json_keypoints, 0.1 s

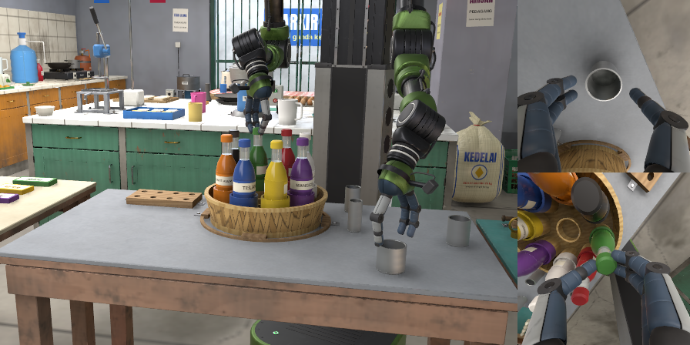R 353 -96 990, -3 -3 -100, -53 -85 4, 19, tips 0 -17 143, 12 19 146, -12 20 146. L 575 364 840, -1 0 -100, 95 -31 -1, 76, tips 0 47 146, 12 -46 147, -12 -46 147. Base. Camera 1627 663 1210, -84 -50 -23, -51 86 1
{"right": {"points": [356.5, -92.0, 1110.2, 363.1, -78.9, 989.5, 342.4, -112.1, 991.1], "thumb": [0.0, -17.1, 143.1], "index": [11.5, 18.6, 145.7], "middle": [-11.5, 19.6, 146.0]}, "left": {"points": [575.9, 364.0, 959.7, 620.7, 349.6, 839.5, 529.8, 379.1, 840.0], "thumb": [0.0, 46.7, 145.5], "index": [11.5, -46.0, 146.7], "middle": [-11.5, -46.0, 146.8]}, "base": [0.0, 0.0, 0.000]}

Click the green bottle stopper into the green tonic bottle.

{"right": {"points": [355.7, -92.2, 1112.6, 358.8, -85.2, 992.2, 346.1, -105.6, 993.1], "thumb": [0.0, 9.5, 130.2], "index": [11.5, -5.2, 135.5], "middle": [-11.5, -5.2, 136.1]}, "left": {"points": [574.9, 364.2, 960.2, 619.9, 349.7, 840.0, 528.9, 379.3, 840.4], "thumb": [0.0, 47.0, 145.5], "index": [11.5, -45.8, 145.9], "middle": [-11.5, -46.6, 146.8]}, "base": [-0.1, -0.2, 0.000]}
